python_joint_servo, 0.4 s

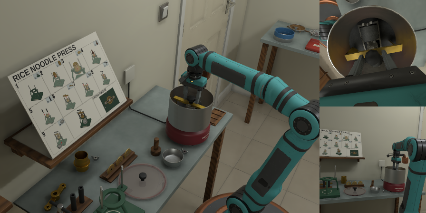R joints 21 -19 112 0 87 72, 434 -146 206, 0 0 -100, 100 -6 0, 51. Camera -34 1256 1189, 33 -75 -58, -89 -44 6
arm.servo_j([0.372, -0.332, 1.960, -0.001, 1.511, 1.256])
arm.gripper.move(0.051)

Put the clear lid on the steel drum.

arm.servo_j([0.332, -0.336, 1.886, -0.001, 1.590, 1.297])
